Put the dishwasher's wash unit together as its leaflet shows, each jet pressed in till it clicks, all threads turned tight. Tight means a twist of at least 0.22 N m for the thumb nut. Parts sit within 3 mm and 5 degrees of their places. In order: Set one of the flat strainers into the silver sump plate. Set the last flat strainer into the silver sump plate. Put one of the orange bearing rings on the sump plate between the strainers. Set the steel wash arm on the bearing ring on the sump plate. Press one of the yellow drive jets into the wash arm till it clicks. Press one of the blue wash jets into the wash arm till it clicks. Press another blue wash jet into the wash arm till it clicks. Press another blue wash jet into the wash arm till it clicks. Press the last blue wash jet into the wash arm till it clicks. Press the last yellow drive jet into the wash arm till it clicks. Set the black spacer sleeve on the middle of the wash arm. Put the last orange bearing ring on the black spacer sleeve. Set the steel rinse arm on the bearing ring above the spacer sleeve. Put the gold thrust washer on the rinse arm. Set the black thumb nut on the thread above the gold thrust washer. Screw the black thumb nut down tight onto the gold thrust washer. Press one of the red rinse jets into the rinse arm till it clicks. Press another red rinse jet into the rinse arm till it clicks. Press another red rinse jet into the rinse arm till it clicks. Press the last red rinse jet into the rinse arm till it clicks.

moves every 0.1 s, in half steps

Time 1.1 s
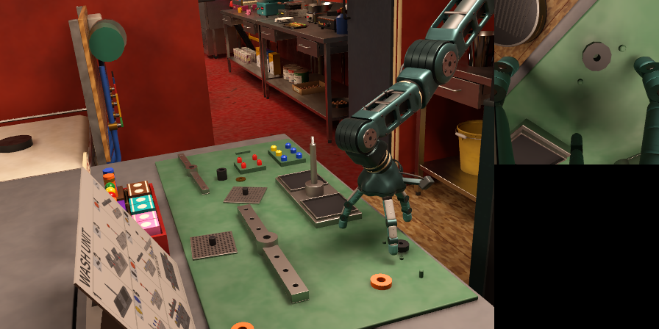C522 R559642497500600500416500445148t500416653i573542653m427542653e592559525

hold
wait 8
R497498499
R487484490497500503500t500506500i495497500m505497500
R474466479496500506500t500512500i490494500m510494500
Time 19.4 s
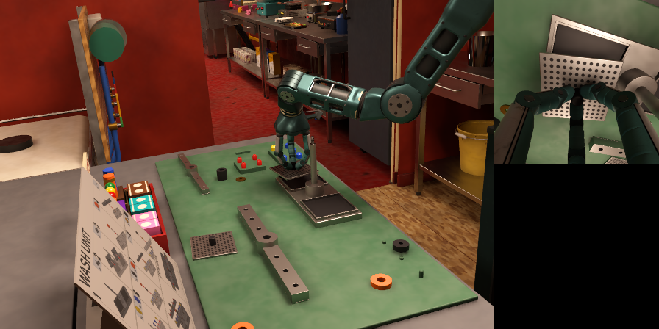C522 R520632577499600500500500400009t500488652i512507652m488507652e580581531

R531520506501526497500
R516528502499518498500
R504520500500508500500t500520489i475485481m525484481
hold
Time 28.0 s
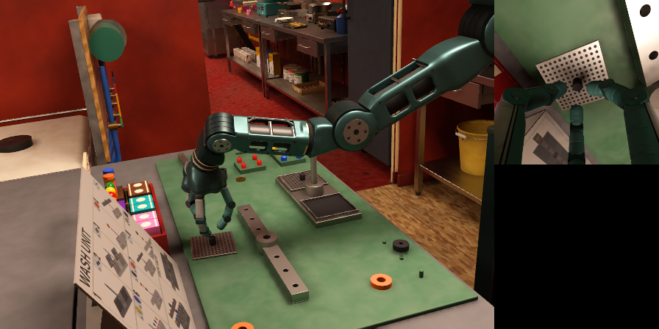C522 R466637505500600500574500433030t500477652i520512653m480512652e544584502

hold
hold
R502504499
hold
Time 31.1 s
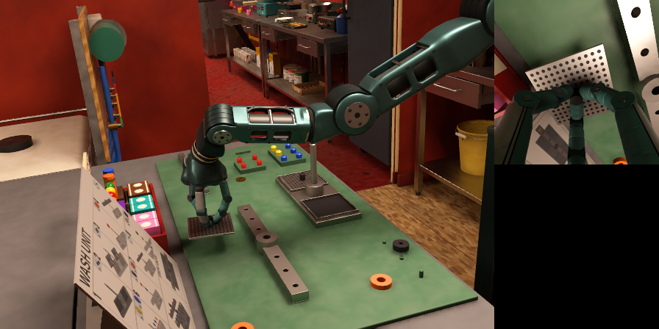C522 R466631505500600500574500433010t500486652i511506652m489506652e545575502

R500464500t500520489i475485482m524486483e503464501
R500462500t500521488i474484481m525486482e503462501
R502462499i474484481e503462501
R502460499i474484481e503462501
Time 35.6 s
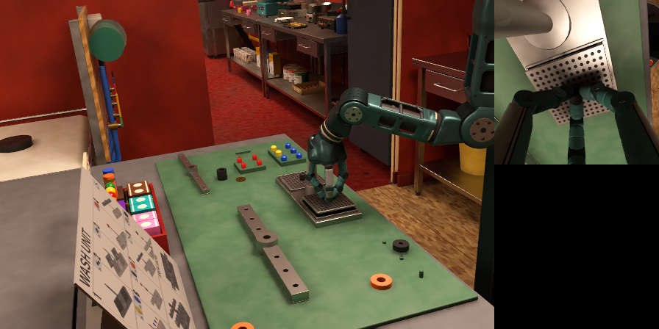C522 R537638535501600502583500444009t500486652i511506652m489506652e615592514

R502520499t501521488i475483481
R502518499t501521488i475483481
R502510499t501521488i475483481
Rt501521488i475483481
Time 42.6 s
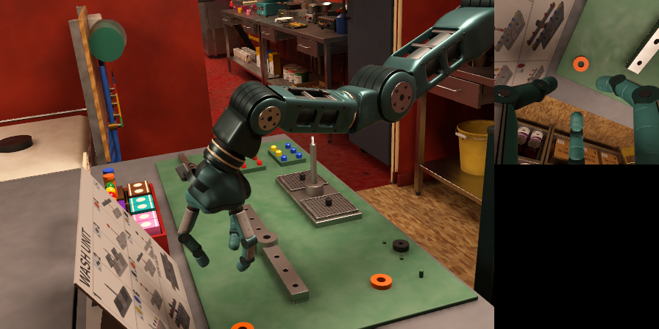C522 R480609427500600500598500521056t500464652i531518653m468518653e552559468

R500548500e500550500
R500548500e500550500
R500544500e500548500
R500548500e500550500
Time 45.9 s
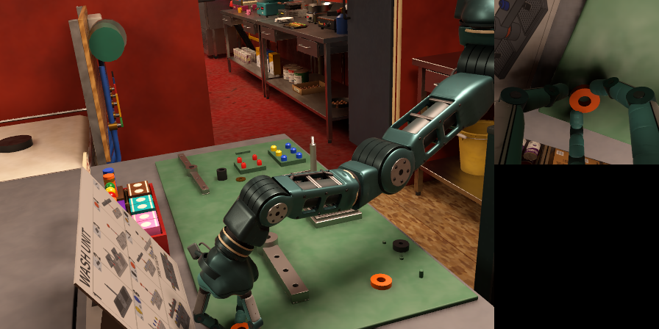C522 R480646428499600500598501521035t500480649i524514651m474515652e552593468

R501494502e500494500
R500482500m502499501e500480500
R499470498t500498500e500466500
R500458500e500460500
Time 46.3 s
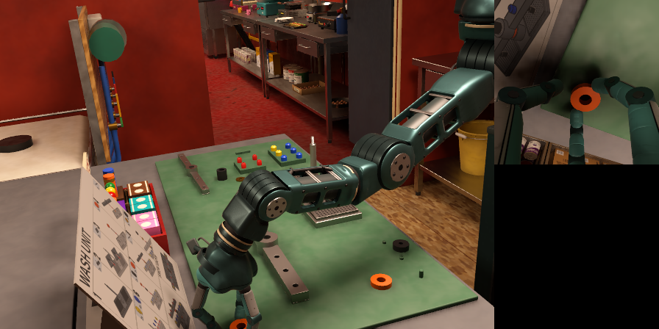C522 R480643428500600500598500521043t500472653i527515654m474515653e552590468

R500450500i497498499m503498499e500454500
R500442500e498452501
R500448500m504498498e500454500
R500452500i496498498e500454500
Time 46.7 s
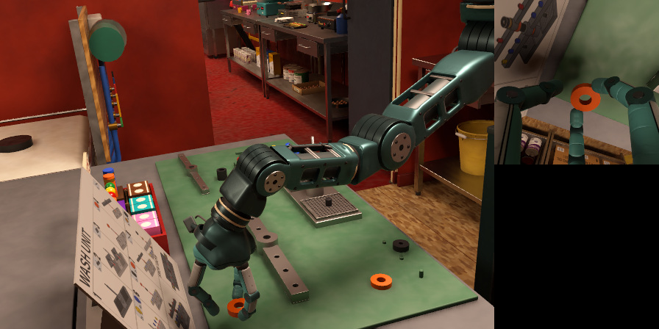C522 R480632428499600500598501521042t500472652i526515653m474515653e552580468

R500456500e500454500
R500454500e500454500
R500454500i496498498e500454500
R500454500i495497498m504497498e500454500
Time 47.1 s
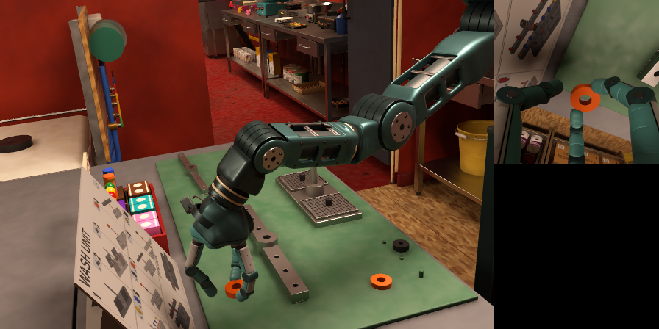C522 R480622428499600500598501521042t500472652i526515653m474515653e552571468

R500454500e500454500
R500454500e500456500
R500456500i495497499m505497499e500458500
R500460500e500458500
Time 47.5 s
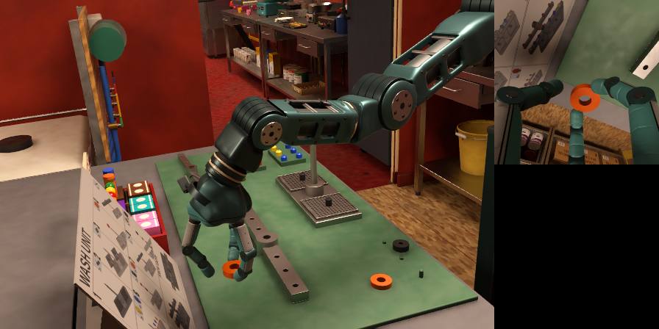C522 R480613428499600500598501521041t500472652i525515652m474515652e552561468

R500460500m506497499e500458500
R500458500e500458500
R500458500e500458500
R500460500i494497498e500458500
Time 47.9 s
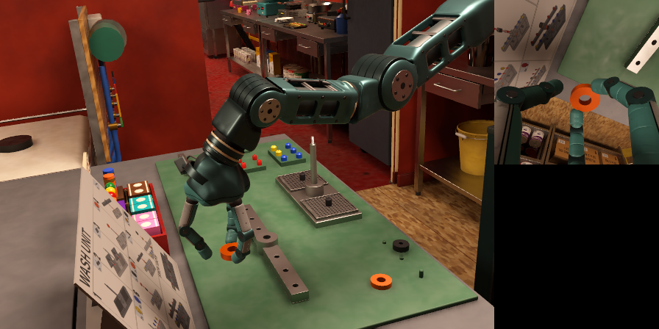C522 R480604428499600500598501521041t500472652i525515653m474515653e552553468

R501460502m506496498e500458500
R501456502e500456500
R500454500e500454500
R500458500m507496497e500456500
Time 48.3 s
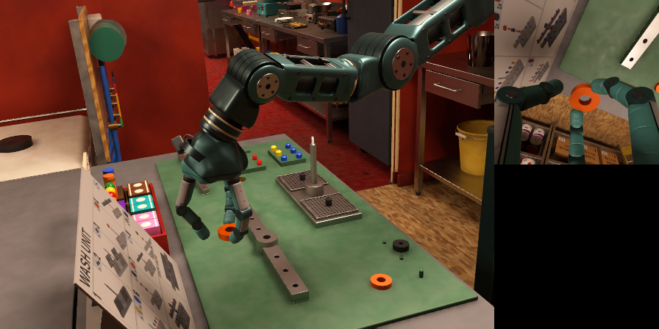C522 R480596428499600500598501521041t500472652i525515653m474515653e552544468

R500466500i494496498e500458500
R500478500e500468500
R500490500i493496498e500484500
hold
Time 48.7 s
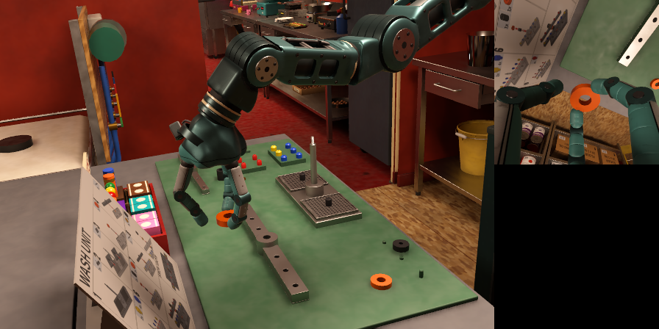C522 R480591428499600500598501521041t500472652i525515653m475514652e552537468

Rm507496498
hold
hold
R509498522500506500500
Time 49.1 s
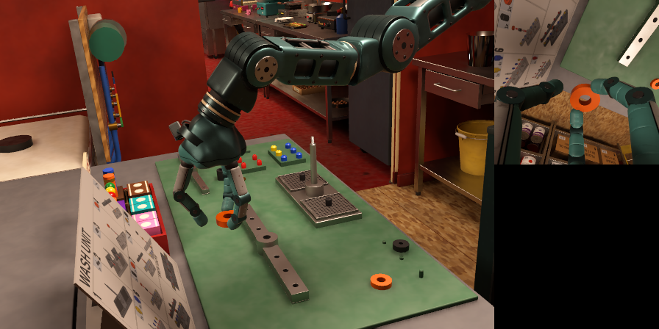C522 R480591428499600500598501521041t500472652i525515653m475515653e552537468

R518500547500512500500i493496497
R528504577500518500500m508495497
R533504594500522500500i492496497
R540506605501524497500
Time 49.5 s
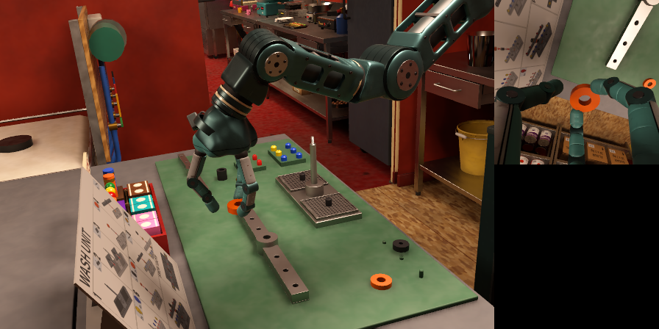C522 R485591441499600500600501510041t500472652i525514652m475515653e557553476

R541504607501526497500
R541504607502526499500
R539506607502526499500m509495497
R539506607502526499500
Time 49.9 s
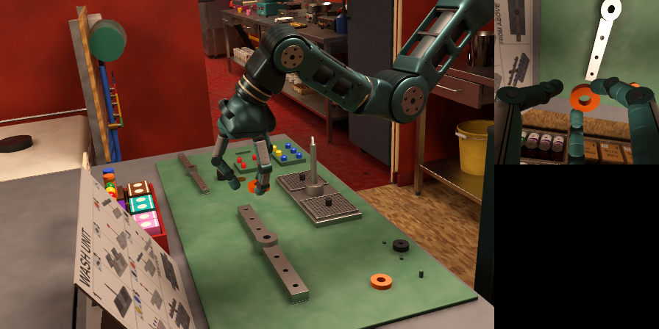C522 R493592463499600500600501492041t500472652i525514652m475515653e564567487

R539506607501526497500
R539506607501526497500
R539506607502526499500
R539506607502526499500
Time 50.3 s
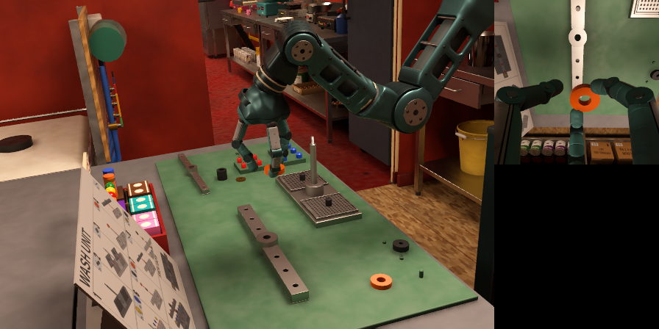C522 R502593485499600500596501473041t500472652i525514652m475515653e570575497

R539506607502526499500m510495496
R538506605502526499500
R538506605502524499500
R539506607502526499500i492495498
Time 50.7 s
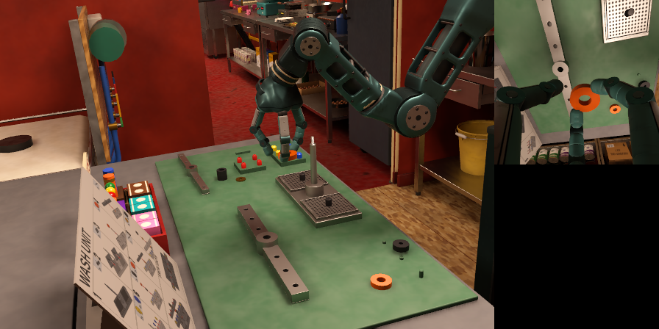C522 R510595507499600501590501456041t500472652i525514652m475514652e576580506

R540506605502526499500
R540508605502526499500
R538508605502524499500i491495497
R538508605502526499500
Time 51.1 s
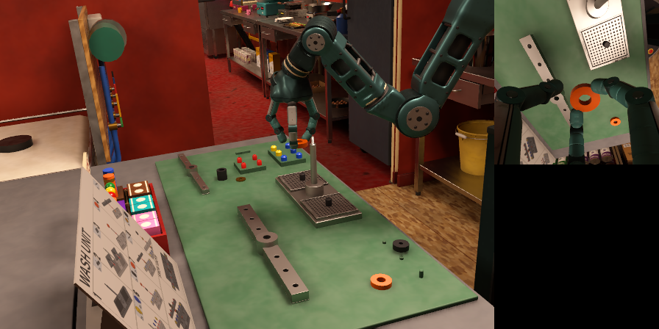C522 R518596529500600501580501441041t500472652i525515653m475514652e581583515

R538508605502526499500
R539510603502524499500i490494496
R538512599502524499500
R531514583502520499500m509495497
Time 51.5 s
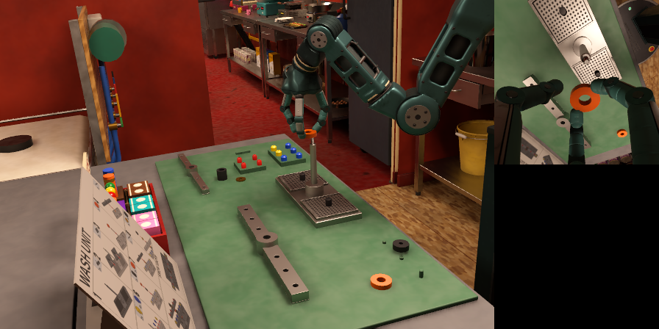C522 R526598550500600501569501427040t500472652i525514653m475514652e585585523

R523514560500516500500
R511510532m510494497
hold
R500500500
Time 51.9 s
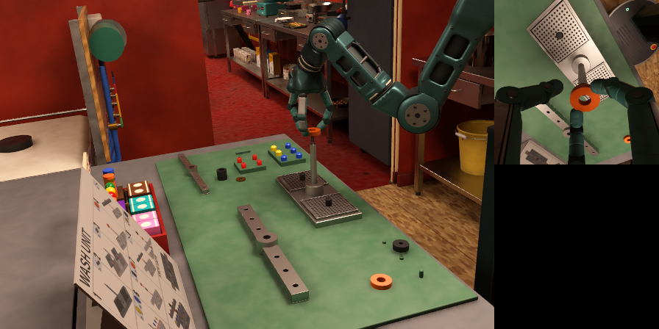C522 R529600559500600501563501422040t500472652i525514653m475514653e587585525

hold
hold
R499518498
R499536498
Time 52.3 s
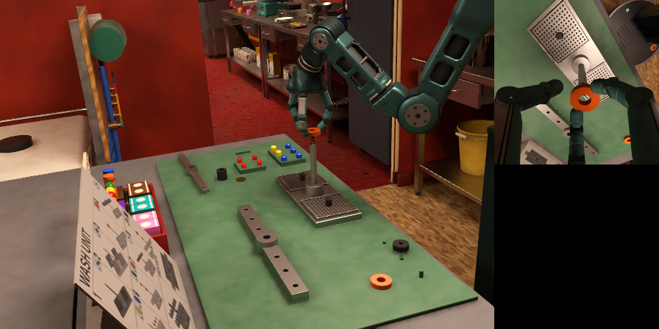C522 R529601558500600502563501423040t500472652i525514653m475514653e588585525

R499540498i490494496
R500534500
R500534500
R500536500497500499500
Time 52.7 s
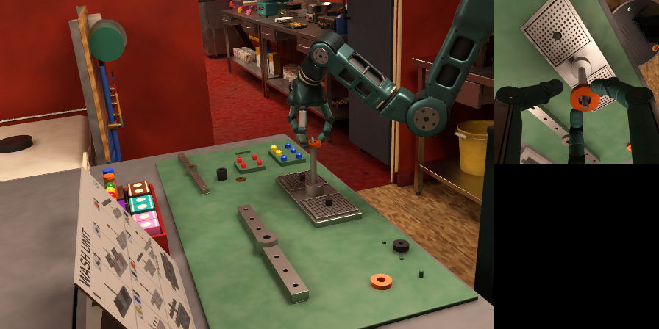C522 R529609558500600501563501423040t500472652i525514653m475514653e592587524

R499536503489500489500
R495534504480500483500
R493536505474500479500m511494496
R496538506471502478500
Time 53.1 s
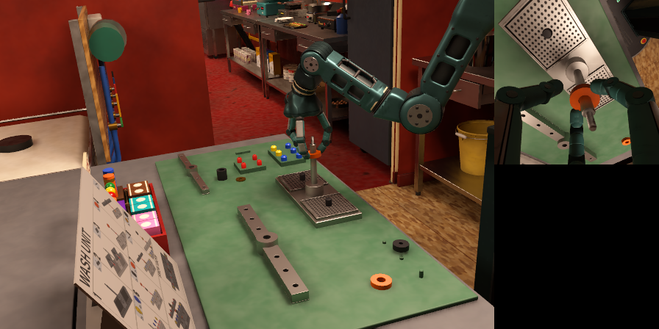C522 R528617559511599489563485423040t500472652i525514652m475514653e588585527

R498538505471502478500
R497540503474500479500i490494496
R499546503480500484500
R498554501487500490500
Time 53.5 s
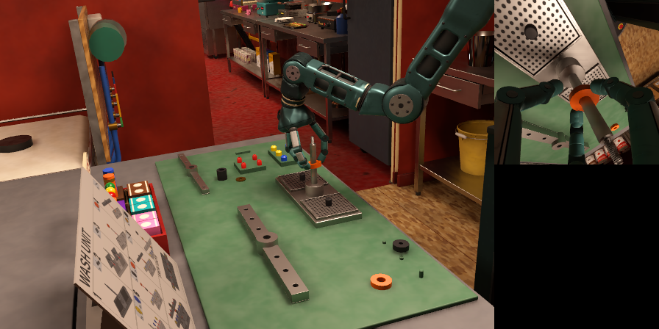C522 R528625559525592471558462428040t500472652i524514652m475514653e581581533

R500558500
R500554500m511494495
R502534499
R500512500
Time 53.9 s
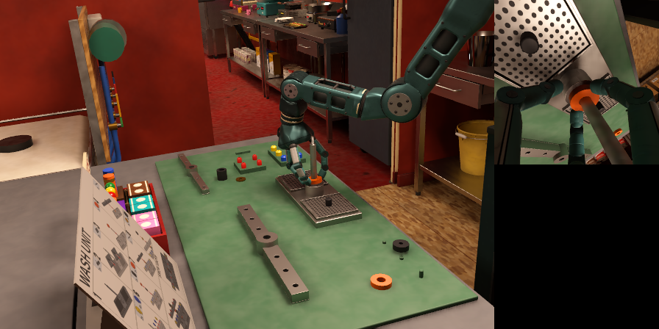C522 R528635559527591469557459429040t500472652i524514652m475514652e581581533

hold
R500500500
Rt500497500i493496496m508495496
hold
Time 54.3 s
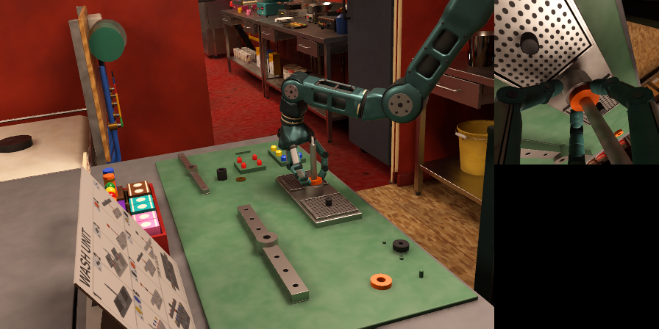C522 R528636559526591469557459429040t500471652i525514652m475514652e581581533

Ri494496497m507496497
hold
Ri494497498
Rm506496497
Ri495497499m506497498
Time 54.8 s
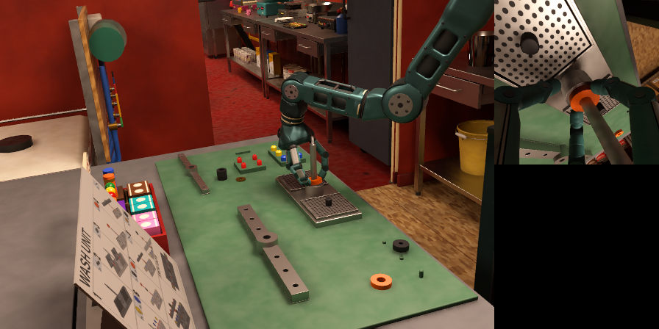C522 R528636559526591469557459429042t500469652i525514651m475514651e581581533

hold
Ri495497499m505497498
Rt500499500i496498499m504498499
R500488500t500494500i502501499m498501499
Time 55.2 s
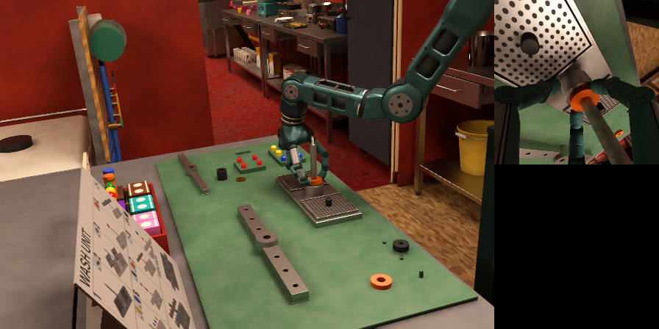C522 R528636559527591469557459429043t500468652i525515652m475515652e581581533

R498468501t500497500i500500499m500500499
R489450511503500503500t500496500i504502500m497502500
R475442528507500506500t500495500i507504500m493504500
R451452527509500507500i508505501m492505501
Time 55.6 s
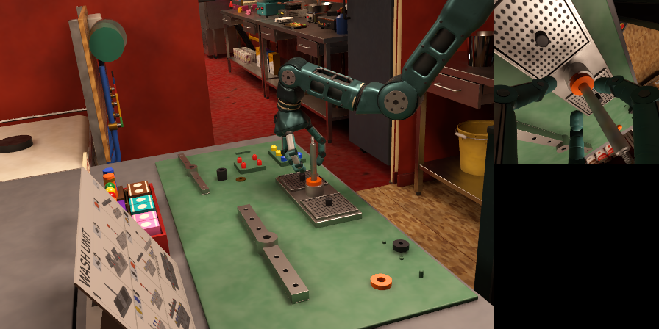C522 R525626562524593472558463428055t500462652i531518652m470517651e579579534

R423472509509500507500
R410498477510500509500
R411516449510500509500
R425524425511500511500
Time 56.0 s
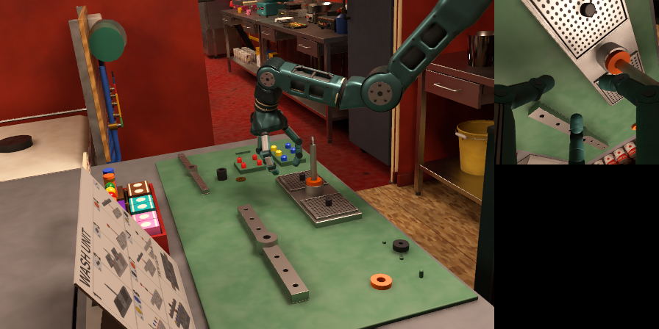C522 R507626557519596478560471425063t500460652i535520652m466520652e569573533

R440524410511500511500
R459520402511500511500
R470518398511500511500
R479516394511500511500
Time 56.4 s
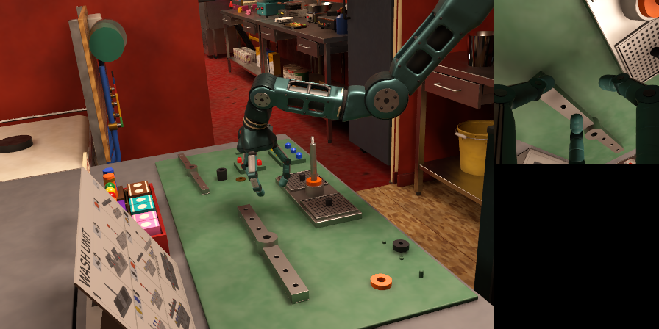C522 R499630537512598486562482424063t500460652i535520652m466520652e567574522

R484514391510500509500
R490510389510500509500
R496510389510500509500
R500508392510500509500
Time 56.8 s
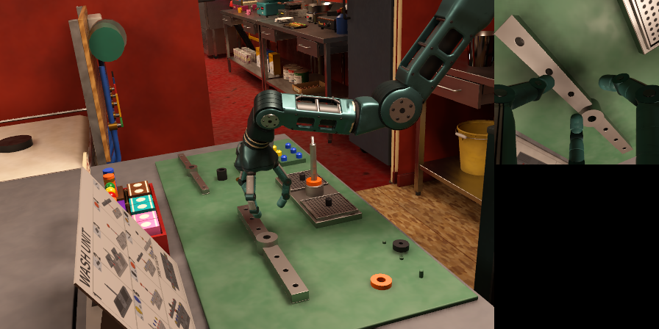C522 R497632515506600494563492423063t500460652i535520652m466520652e570577511

R502508393510500509500
R501506406508500508500
R501506426507500506500
R500504454504500505500
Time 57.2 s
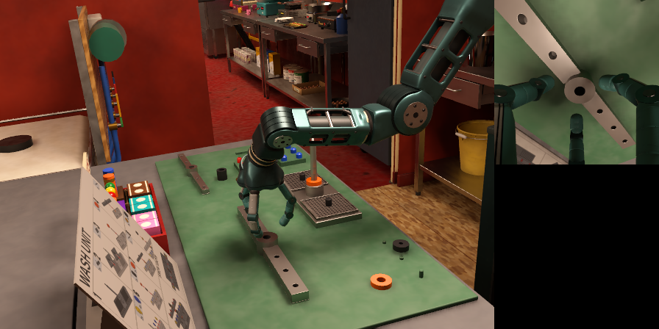C522 R497634497500600501563500422063t500460652i535520652m466520652e571577501

hold
R502500499
R501498502
hold
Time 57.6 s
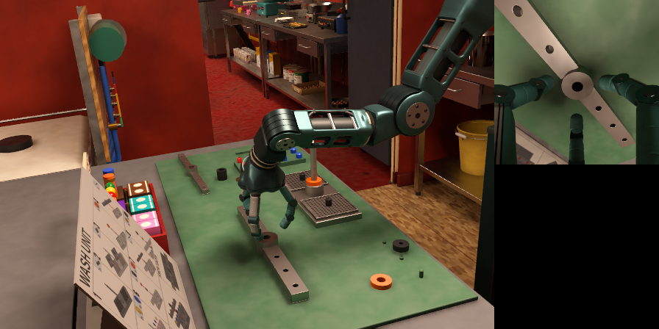C522 R497634496500600501563501422063t500460652i535520652m466520652e572577500

R500508500
R503522501499500498500
R503532501t500505500i496498500m504498500
R503536501
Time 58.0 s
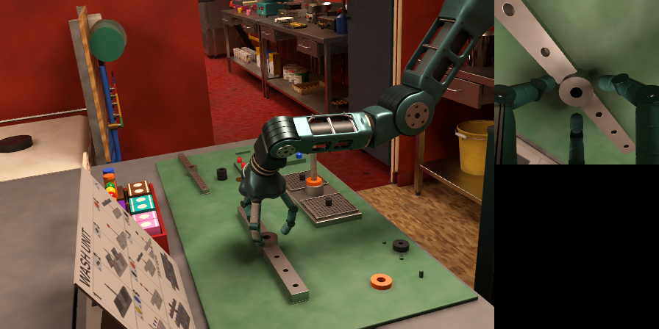C522 R497638496501600500563500422059t500463652i533519652m467519652e572577500

R501526502t500505500i496498500
R501512502t500505500i496498500m503498500
Rt500504500i496498500m503498500
Rt500504500i496498500
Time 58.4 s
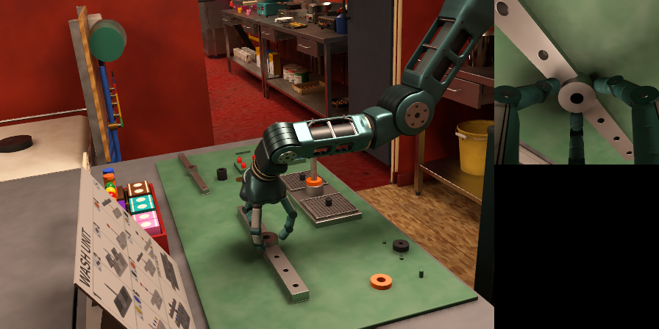C522 R497641496500600500563500422049t500468652i528516652m471517652e571577500

Rt500504500i496498500m503498500
Rt500504500i496498500m503498501
Rt500504500i501500500
Rt500504500m503498500
Rt500505498i492495497m506497498
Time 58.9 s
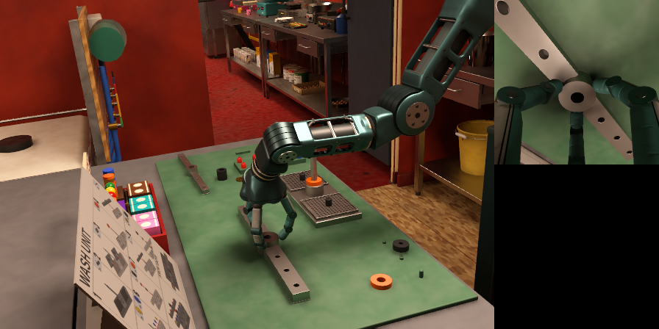C522 R497640496500600500563500422044t500472653i528516653m473515652e572577500

Rt500512495i481489492m516491493
Rt500520491i472484486m525486487
Rt500520491i472484486m525486487
Rm525486487
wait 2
R502480504
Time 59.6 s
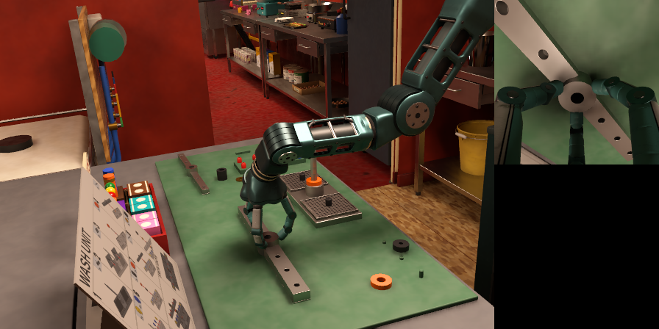C522 R498641496500600500563500422040t500473652i525515652m475514651e572577500

R505458513
R515436535
R530426557
R540422570
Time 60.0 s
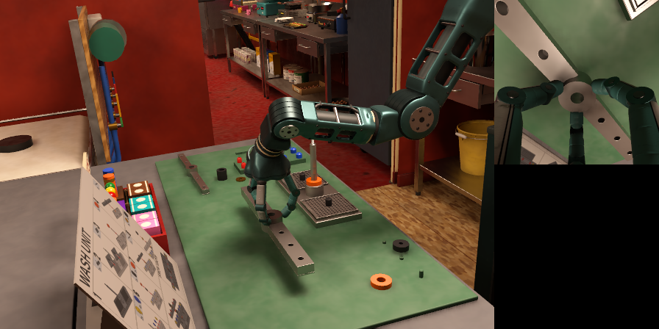C522 R502628504500600500563500422040t500473652i525515652m475514651e576580503

R543424575
R541428576
R541430576
R541432576
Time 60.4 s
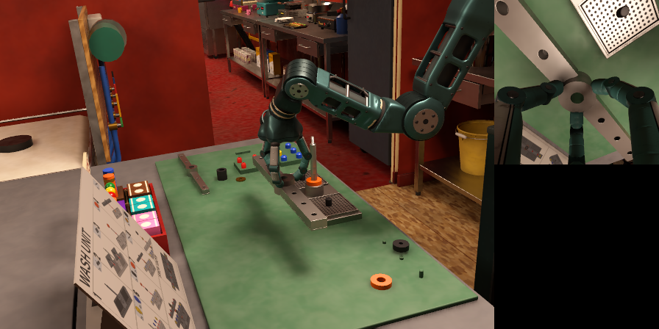C522 R510614520500600500563500422040t500473652i525515652m475514651e581583510

R542430578500498500500
R544432579
R545434581
R545438581
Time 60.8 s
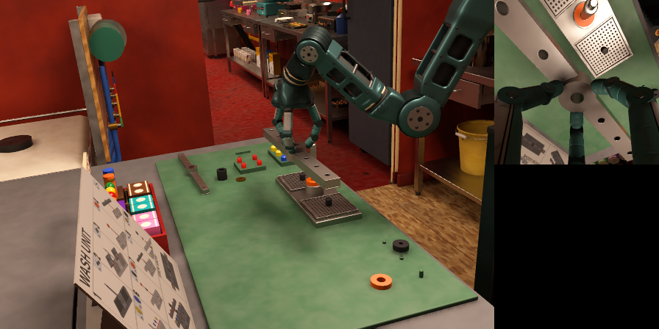C522 R519600536500600500564500423040t500473652i525515652m475514651e582584516

R544440583
R546450583
R545464581
R535494561
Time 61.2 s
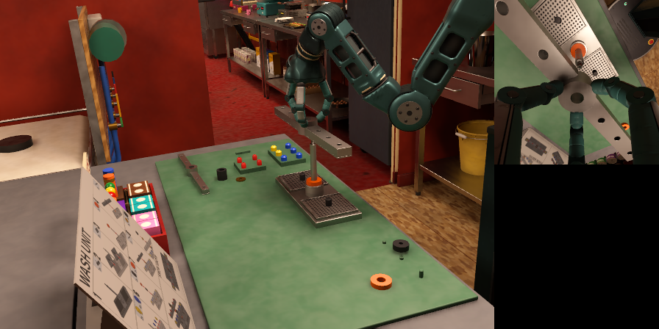C522 R528592553500600500564500423040t500473652i525515652m475514651e582583524

R522518541
R511520517
hold
hold
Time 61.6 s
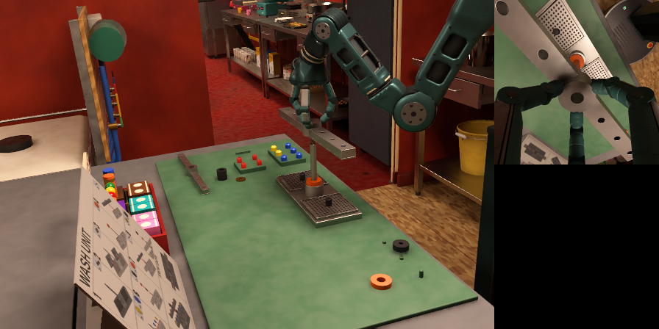C522 R531595556500600500564500423040t500473652i525515652m475514651e585584526

hold
R499514498502500499500
R501532497
R503536497t500520491i474484486
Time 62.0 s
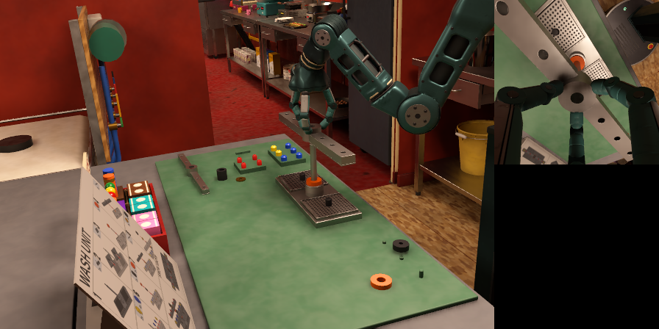C522 R531600556501600501564500423040t500473652i525515652m475514651e587585525

R501530497
R500530500
R500536500i474484486
R500546500i474484486
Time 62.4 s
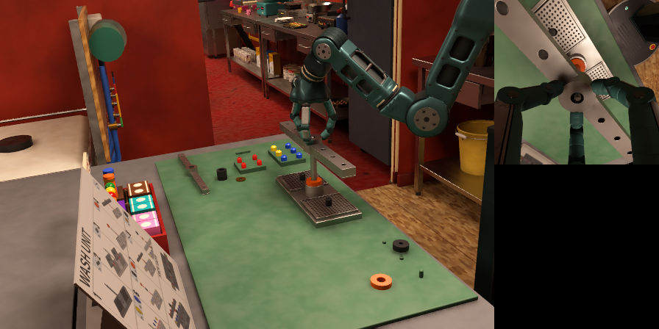C522 R530607556501600501564500423040t500473652i525515652m475514651e591587523

R500560500i474484486
R500566500i474483486
R502568499i474483486
R502562499i474483486
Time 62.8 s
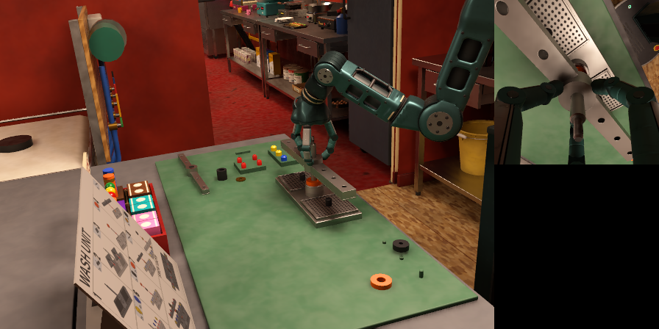C522 R531621556501600500564500423040t500473652i525515652m475514651e597589521

R500552500i474483486
R500528500i474483486
R500508500i474483486
Ri474483486
